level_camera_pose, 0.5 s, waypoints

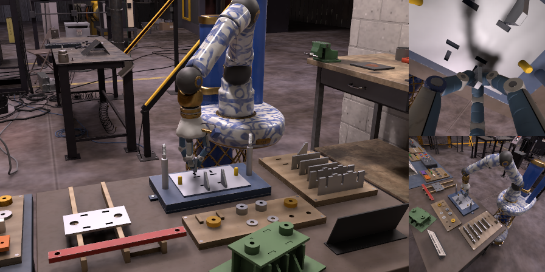R -33 498 1184, 3 100 3, -94 4 -35, 2, tips 0 -12 146, 6 5 145, -5 5 145. Base. Camera 1388, 0 33 94, 100 0 0
R492625546503600503406504465002t500500500i500500500m500500500 B500500500

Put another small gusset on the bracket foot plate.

R492626546506600499407505463000t500516491i485490490m515490489
